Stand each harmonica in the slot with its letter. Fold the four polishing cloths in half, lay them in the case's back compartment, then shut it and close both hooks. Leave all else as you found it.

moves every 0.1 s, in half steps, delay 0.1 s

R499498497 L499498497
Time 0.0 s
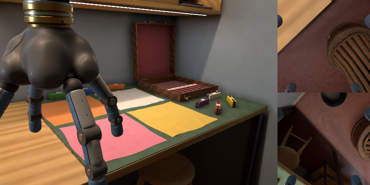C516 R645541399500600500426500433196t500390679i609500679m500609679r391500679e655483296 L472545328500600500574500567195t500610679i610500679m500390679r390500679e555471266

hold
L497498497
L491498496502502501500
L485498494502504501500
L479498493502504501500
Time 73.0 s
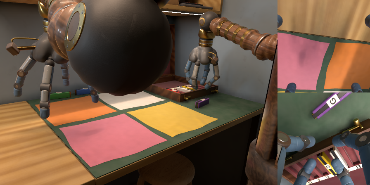C516 R575561506501599513422492562054t500464679i537500679m500537679r463500679e623510408 L443548408492599511401492493195t500610679i610500679m500390679r390500679e497503311

R500500474499530496500
R500500474499530496500
R498500473498528498500
R500500474498530498500
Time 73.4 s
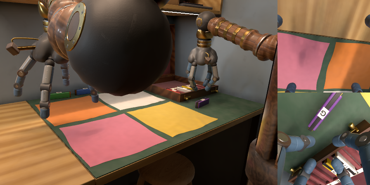C516 R574561501506599511438495578054t500463679i537500679m500537679r463500679e624510406 L443548408492599511401492493195t500610679i610500679m500390679r390500679e497503311

R500500474496530497500
R500500474496528497500
R500500474498528498500
R500500474498530498500
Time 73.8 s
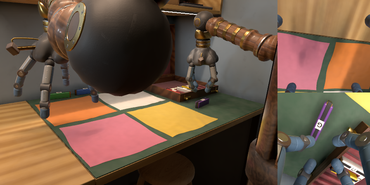C516 R574561495510599507457498590054t500463679i537500679m500537679r463500679e625511405 L443548408492599511401492493195t500610679i610500679m500390679r390500679e497503311

R498500473498530498500
R500500474496530497500
R502500476496528497500
R500500476499528496500
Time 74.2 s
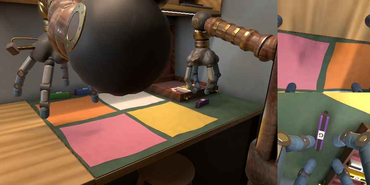C516 R574561489513599503480500598054t500463679i537500679m500537679r463500679e625511405 L443548408492599511401492493195t500610679i610500679m500390679r390500679e497503311

R499500478498526498500
R501500482498520498500
R502500488498512498500
R501498492500506500500
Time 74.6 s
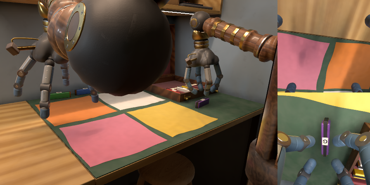C516 R573561485516599500497501600054t500463679i537500679m500537679r463500679e625511404 L443548408492599511401492493195t500610679i610500679m500390679r390500679e497503311

R503498496500504500500
hold
hold
R502502498
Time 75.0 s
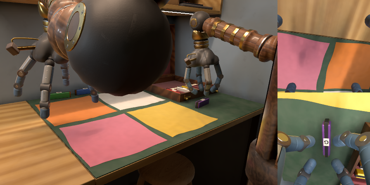C516 R573561484516599499500501600054t500463679i537500679m500537679r463500679e625511404 L443548408492599511401492493195t500610679i610500679m500390679r390500679e497503311

R500506498i499500500
R500512500t500503499i494500498m500495498r505500498
R502518500t500502500i498500500m500498500r502500500
R502522498t500502499i497500499m500497499r503500499
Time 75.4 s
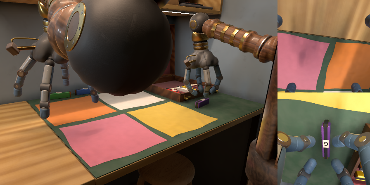C516 R573563484516599499500501600050t500465678i534500678m500535678r465500678e625511404 L443548408492599511401492493195t500610679i610500679m500390679r390500679e497503311

R502522498t500505498i493500497m500493498r507500498
R500522500t500500501i501500501m500500501r500500501
R502522498
R502520498m500504502
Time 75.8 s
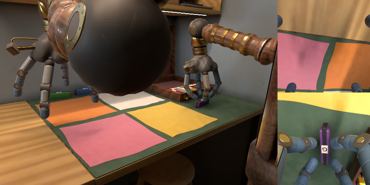C516 R573568484517599499500501600045t500467678i532500678m500532678r468500678e626511404 L443548408492599511401492493195t500610679i610500679m500390679r390500679e497503311

R502518498t500499500i502500500
R502516500
R502514500
R500508500
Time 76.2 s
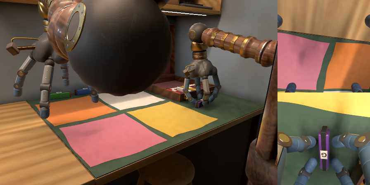C516 R573573484517599499500501600050t500465679i534500679m500534679r466500679e626511403 L443548408492599511401492493195t500610679i610500679m500390679r390500679e497503311

R500504498
hold
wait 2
Rt500505500i495500500m500494500r506500500
Rt500511500i490500500m500488500r511500500
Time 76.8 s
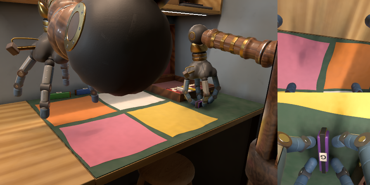C516 R573574484516599499500501600050t500465679i535500679m500534679r466500679e626511403 L443548408492599511401492493195t500610679i610500679m500390679r390500679e497503311

Rt500511500i489500500r511500500
Rt500503499i495500499m500495498r505500498
Rt500504497i493500496m500491495r508500495
Rt500508495i488500493m499486492r513500493
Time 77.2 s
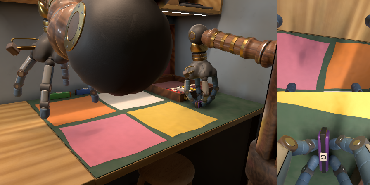C516 R573574484516599499500501600033t500474679i527500679m500526680r474500680e626511403 L443548408492599511401492493195t500610679i610500679m500390679r390500679e497503311

Rr512501494
Ri490498495m498489494r510503495
Ri491497496m497490495
Ri491496496
Rm496490495r509504496
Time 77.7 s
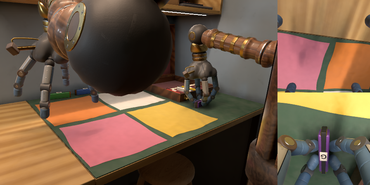C516 R573574484516599499500501600028t500476677i524502677m502523677r477498677e626511403 L443548408492599511401492493195t500610679i610500679m500390679r390500679e497503311

Rr509505496
hold
Ri491495496
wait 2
R502496498t500507496i491494495m495490495r509506495
R502490498
R504482499
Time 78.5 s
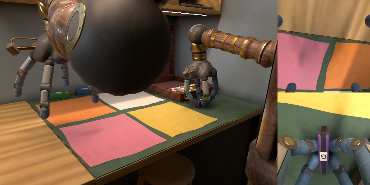C516 R573573484516599499500501600028t500476677i524501677m502523677r477498677e626511403 L443548408492599511401492493195t500610679i610500679m500390679r390500679e497503311

R504476499
R502468498
R502464498500498500500i492493496m494490495r509507496
R504464503500496500500
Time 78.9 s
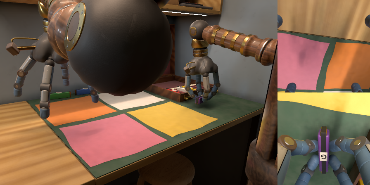C516 R573568484516599499500501600028t500476677i524501677m502523677r477499677e626511403 L443548408492599511401492493195t500610679i610500679m500390679r390500679e497503311

R507470507500492500500
R510478514500486500500
R513486518500480500500i492492496m493490495
R516492525500476500500
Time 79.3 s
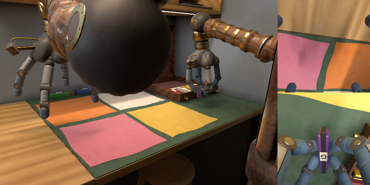C516 R574562486516599500493501600028t500476677i524501677m502523677r477499677e626511404 L442548408492599511401492493195t500610679i610500679m500390679r390500679e497503311

R518496529500472498500
R517498531502470498500i492492496m492490495r509508495
R515498533502470500500
R517498533502470500500
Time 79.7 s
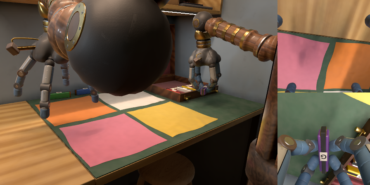C516 R578561492516599504472501596028t500476677i524501677m501523677r477499677e625511405 L443548408492599511401492493195t500610679i610500679m500390679r390500679e497503311

R517498533502470498500
R517498531502468498500
R517498531502468500500
R517498531502470500500
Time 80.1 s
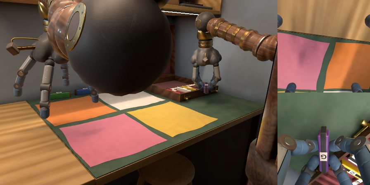C516 R581561500515598509450500586028t500476677i524501677m501523677r477499677e624510406 L443548408492599511401492493195t500610679i610500679m500390679r390500679e497503311

R517498531500470498500t501507496m491490494r510509495
R517498531502470498500
R517496531502470500500
R517496531502470500500
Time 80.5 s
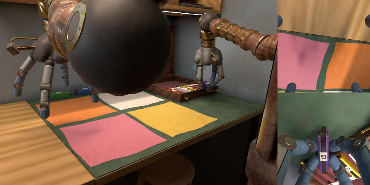C516 R584561507513598512431500572028t500476677i524501677m501524677r477499677e623510408 L443548408492599511401492493195t500610679i610500679m500390679r390500679e497503311

R516498531502470500500
R517498531502472498500
R517498533502472498500
R517498533502470500500
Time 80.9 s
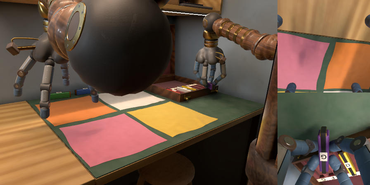C516 R588560515510598516416500554028t500476677i524501677m501524677r477499677e621510409 L443548408492599511401492493195t500610679i610500679m500390679r390500679e497503311

R515498535502472500500
R513498536502476498500
R508500540502478498500
R503500543500482500500
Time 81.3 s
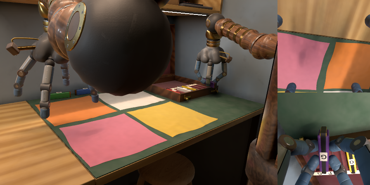C516 R591560523507598518406500535028t500476677i524501677m501524677r477499677e618510413 L443548408492599511401492493195t500610679i610500679m500390679r390500679e497503311

R501500545500486500500e463494531
R501500547502488498500e461492530
R497500544502488498500
R502500543502488498500
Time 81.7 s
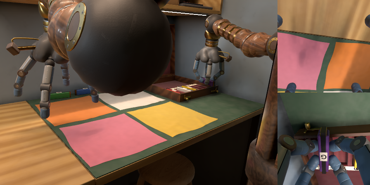C516 R591561533505598519403500523028t500476677i524501677m501524677r477499677e611509420 L443548408492599511401492493195t500610679i610500679m500390679r390500679e497503311

R500500538502490498500
R499500530502492500500
R501498518
R503498509502498500500
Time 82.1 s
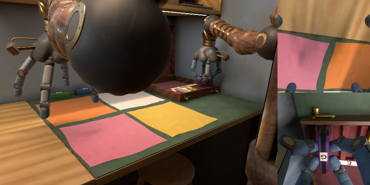C516 R590561542504598520401501515028t500476677i524501677m501524677r477499677e606507426 L443548408492599511401492493195t500610679i610500679m500390679r390500679e497503311

R501498504
hold
hold
hold
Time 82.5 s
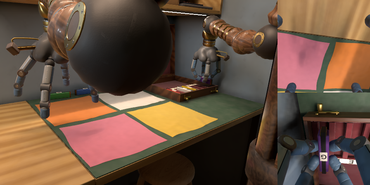C516 R591561544504598521401501514028t500476677i524501677m501524677r477499677e605506427 L443548408492599511401492493195t500610679i610500679m500390679r390500679e497503311

R500500498
hold
R502502500498500500500
R504506503
R503508505498500500500
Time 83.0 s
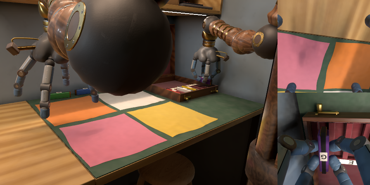C516 R590562544504598520401501514028t500476677i524501677m501524677r477499677e605506428 L443548408492599511401492493195t500610679i610500679m500390679r390500679e497503311

R504508503496500499500
R504508503496500497500
R504510503
R502510502498500500500
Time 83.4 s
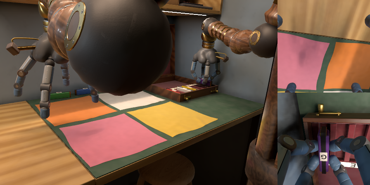C516 R591564545505598518401503514028t500476677i524501677m501524677r477499677e603505430 L443548408492599511401492493195t500610679i610500679m500390679r390500679e497503311

R502508500t501507497i491491496r509508496
R502508500498500500500
R502510498
R502508498
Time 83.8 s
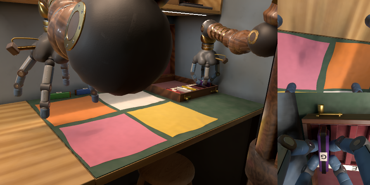C516 R591567545505599516401503514028t500476677i524501677m501524677r477499677e603505431 L443548408492599511401492493195t500610679i610500679m500390679r390500679e497503311

R502508498
R502508498
R502506498
R500504500
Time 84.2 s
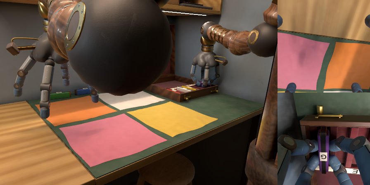C516 R591569545505599516401503514028t500476677i524501677m501524677r477499677e603505431 L443548408492599511401492493195t500610679i610500679m500390679r390500679e497503311

hold
R502500498
hold
hold
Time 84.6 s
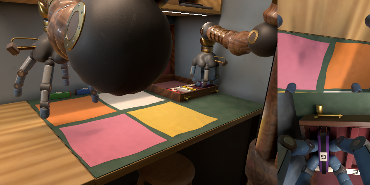C516 R591570545505599516401503514028t500476677i524501677m501524677r477499677e603505431 L443548408492599511401492493195t500610679i610500679m500390679r390500679e497503311

Rt501504497i495496497m496494497r506504497
Rt500501500i499499500m499499500r501501500
Rt500499500i501500500m500501500r499500500
R501498496t500498500i501499500m499501500r498500500
Rt500498500i502499500m499502500r498501500
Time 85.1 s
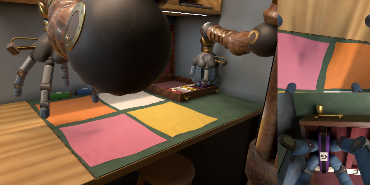C516 R591569545505599516401503514031t500475677i525502677m502525678r476499678e603505431 L443548408492599511401492493195t500610679i610500679m500390679r390500679e497503311

hold
Ri501499500m499501499
hold
Ri501499500
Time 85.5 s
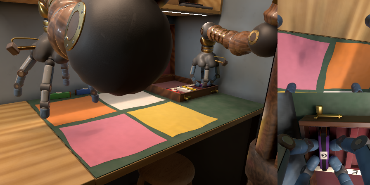C516 R591569545505599516401503514035t500473678i526501677m501527677r474499678e603505431 L443548408492599511401492493195t500610679i610500679m500390679r390500679e497503311

R502494498
R502490498
R500486500
R500484500i499500500
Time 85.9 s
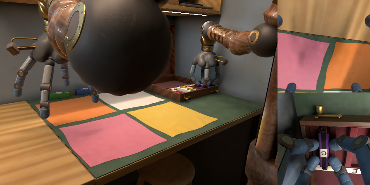C516 R591568545505599516401503514035t500473678i527501677m501527677r474499678e603505431 L443548408492599511401492493195t500610679i610500679m500390679r390500679e497503311

Ri500500501m500501501r498500500
R502496498t500498501i502500501m500502502r497500501
Rr496500501
Rt500497501i502500501m499502501
hold
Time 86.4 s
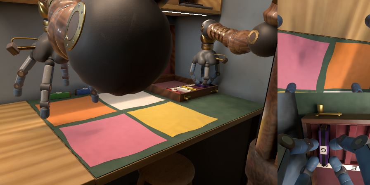C516 R591566545505599516401503514038t500471678i529501678m501529679r471499678e603505431 L443548408492599511401492493195t500610679i610500679m500390679r390500679e497503311

R502498498i501499500
R503494496t500499500i502499500m500501500r499500500 Lt500499501i498500501m500502501r502500501
R503490496 L502500502t500494502i491500503m500509503r509500503
R501486494t500499500i502500500m500501500r498501500 L501502504t500496500i496500500m500504500r504500500
R501482492m500501500 L501502504t500494502i490500503m500510503r510500503
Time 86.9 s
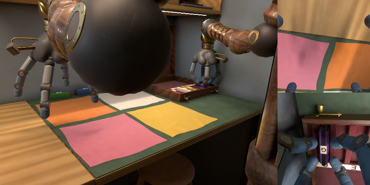C516 R591565545505599516401503514041t500469679i530500679m500530679r470499679e603505431 L443548408492599511401492493195t500608680i607500680m500393680r393500680e497503311

R506482487t500499500i501500500m500502500 L499502506t500503498i504500498m500496498r496500498
R512486477502502502500m500501500r499500500 L498504510502502502500t500499498i500500498m500500498r500500498
R515490470t500499500i501500500m500501500 L500504512t500498499
R518494464501502504500 L502506512504502503500t500495500i497500499m500503499r502500499
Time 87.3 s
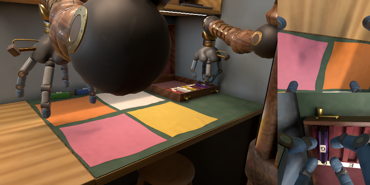C516 R592562542505598517401502515044t500469679i532500679m500532679r468500679e605506428 L442549410491599511401492494190t500606679i604500680m500396680r396500680e497504313

R520496461501502504500 L500508514504502503500t500495500i496500500m500504500r504500500
R523498457503504505500 L498508514502502502500t500496500i496500500m500504500r505500500
R523498457t500499500i501500500m500501500r499500500 L500506516504502503500t500497500i495500500m500505500r505500500
R523498457501502504500 L500506514504502503500t500498500i496500500m500504500r504500500
